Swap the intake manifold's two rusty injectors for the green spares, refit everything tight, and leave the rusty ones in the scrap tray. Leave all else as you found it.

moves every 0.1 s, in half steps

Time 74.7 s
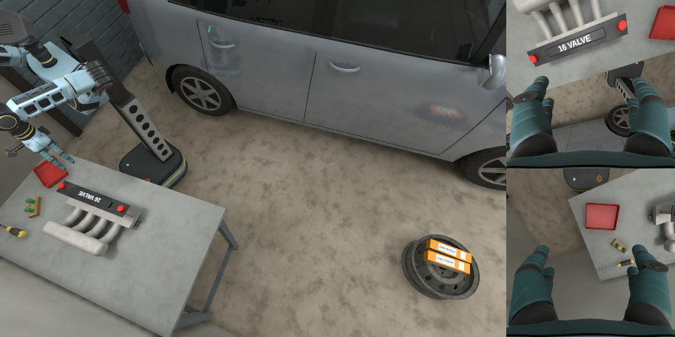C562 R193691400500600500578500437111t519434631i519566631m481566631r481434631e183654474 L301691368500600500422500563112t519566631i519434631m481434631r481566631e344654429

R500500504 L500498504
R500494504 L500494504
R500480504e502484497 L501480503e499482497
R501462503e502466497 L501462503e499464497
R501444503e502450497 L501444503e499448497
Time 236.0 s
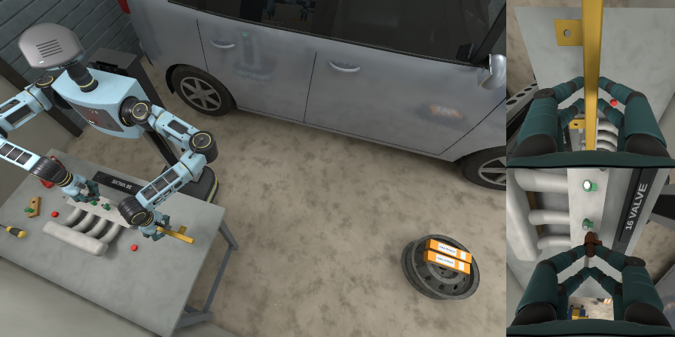C562 R313733346514599495526501596008t518487630i519512631m481505630r481494630e241671384 L395735309500600500466500406013t519515631i519486631m481486630r481515631e443684368

R353482592503518502500
R351492595503520502500
R351498595503520502500
R351500595503520502500
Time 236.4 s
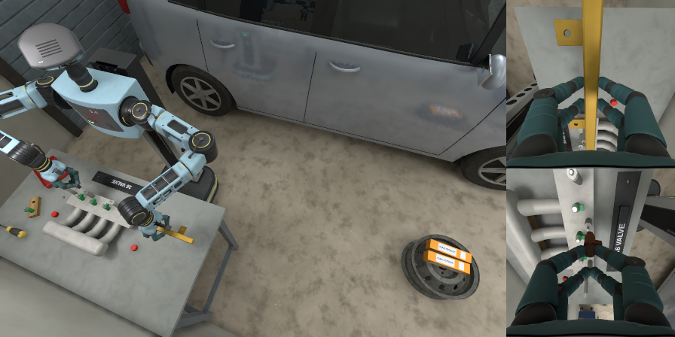C562 R288731360513599494537501593008t518487630i519512631m481505630r481494630e219670403 L395735309500600500466500406013t519515631i519486631m481486630r481515631e443684368

R349500594502518501500
R349502594502518501500
R351502595502520501500
R351502595503520502500
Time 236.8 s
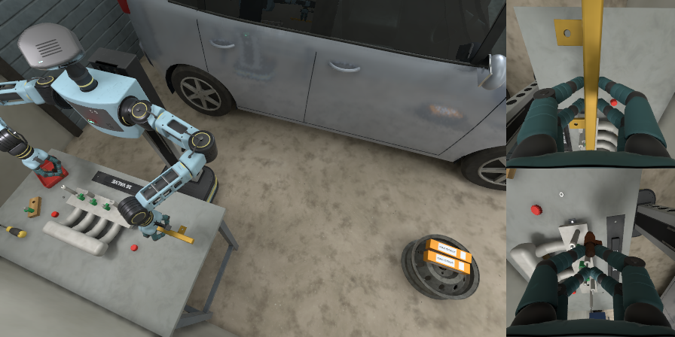C562 R262731374513599492547501588008t518487630i519512631m481505630r481494630e206675433 L395735309500600500466500406013t519515631i519486631m481486630r481515631e443684368

R351502595503520502500
R351502595503520502500
R351504595502520501500e543542661
R352508593502520501500e554546640
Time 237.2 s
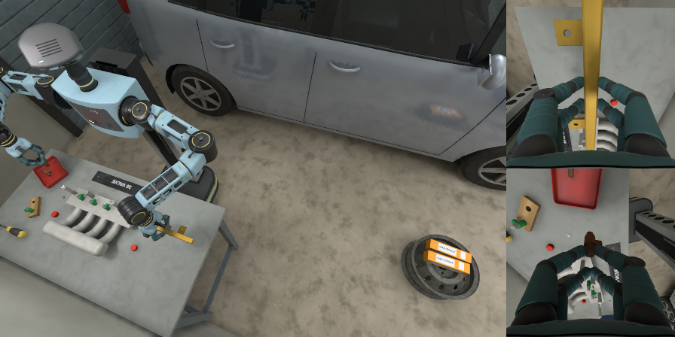C562 R237732389512599491557501582008t518487630i519512631m481505630r481494630e208682464 L395735309500600500466500406013t519515631i519486631m481486630r481515631e443684368

R354522593502520501500e558540622
R362540588502520501500e556532594
R376570580503520499500e548520570
R399598567502518501500e537514549
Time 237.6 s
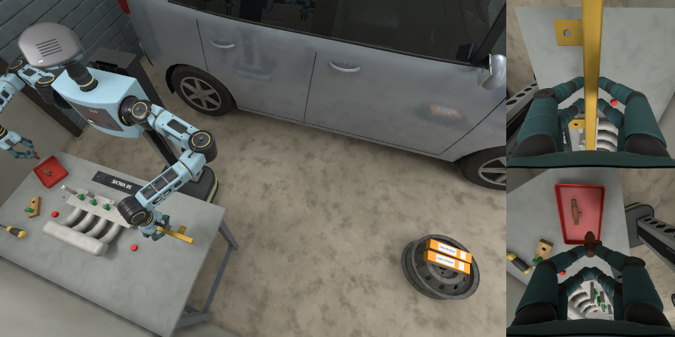C562 R215739402512599490566500575008t518487630i519512631m481505630r481494630e217688482 L395735309500600500466500406013t519515631i519486631m481486630r481515631e443684368

R429610550502516501500
R456600532
R478572519502506504500
hold
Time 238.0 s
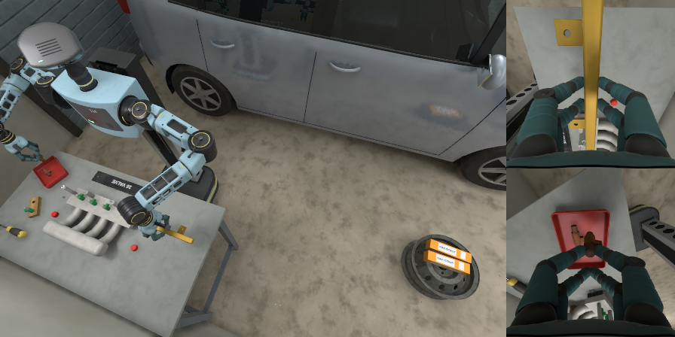C562 R207754406511599490570499571008t518487630i519512631m481505630r481494630e219689485 L394735309500600500466500406013t519515631i519486631m481486630r481515631e443684368

R499516506501502503500
hold
hold
hold
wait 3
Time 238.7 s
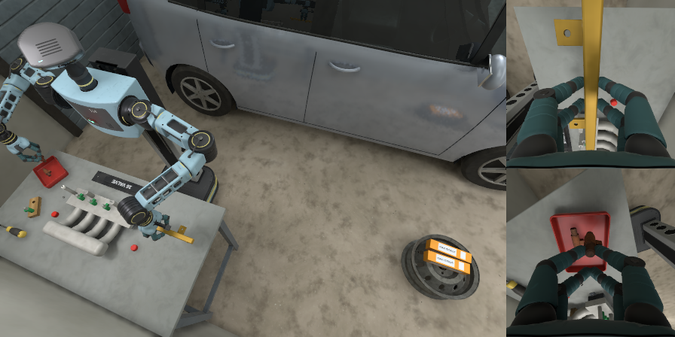C562 R207756406510599490571500571008t518487630i519512631m481505630r481494630e219688485 L395735309500600500466500406013t519515631i519486631m481486630r481515631e443684368

R502500501
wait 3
R501516503
R501536503
R502554501
